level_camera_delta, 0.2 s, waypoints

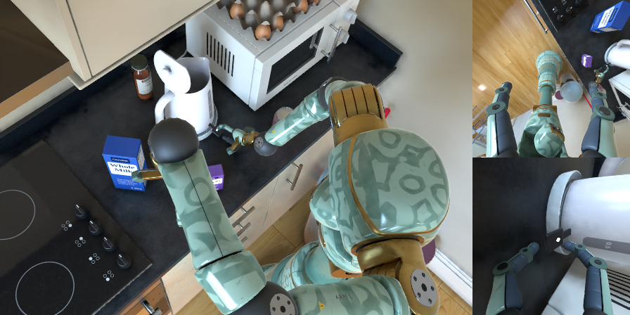R 31 1236 731, -69 53 49, -43 -85 31, 27, tips 0 -19 96, 0 19 96. L -51 735 316, 0 100 0, -8 0 100, 83, tips 0 50 96, 0 -49 97. Camera 1270, 5 88 47, 100 -6 0

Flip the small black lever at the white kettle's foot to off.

R490503506500500500490t500505500i500495500 L500500500500500500500
